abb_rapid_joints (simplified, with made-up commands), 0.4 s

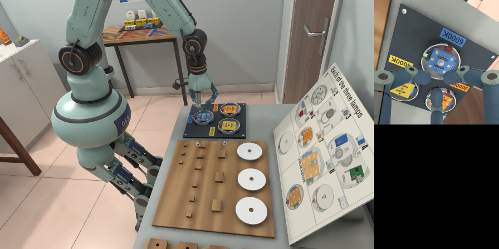R joints 1 24 116 0 32 -88, 417 -5 79, 0 0 -100, 5 100 0, 22, tips 0 -18 132, 17 10 133, -17 10 132. Torso joints 264. Base. Camera 596 -784 617, -25 75 -61, 97 20 -14
MoveAbsJ [0.7,23.8,116.0,0.2,31.8,-88.1], v10, fine, tool0;
g_MoveTo 21.9;
Set_thumb [0.0,-18.1,132.5];
Set_index [16.7,9.8,132.5];
Set_middle [-16.7,10.0,132.4];
Set_torso [264.2];
Set_base [0.0,0.0,0.0];

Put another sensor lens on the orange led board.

MoveAbsJ [9.7,29.9,102.7,2.5,39.1,-73.4], v300, fine, tool0;
g_MoveTo 11.6;
Set_thumb [0.0,-13.7,128.8];
Set_index [9.2,4.9,127.8];
Set_middle [-9.2,5.1,127.7];
Set_base [0.0,-0.2,0.0];
